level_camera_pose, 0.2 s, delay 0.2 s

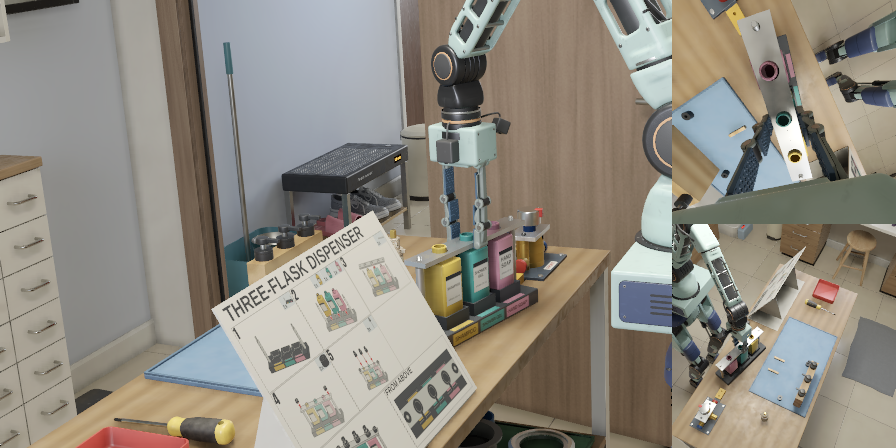R 177 533 1778, 0 100 -1, 74 -1 -68, 41. Base. Camera 694, -2 27 96, 100 8 0
R544633695500600499574499432041 B500500500

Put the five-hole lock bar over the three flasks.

R544634694500600499574500432032
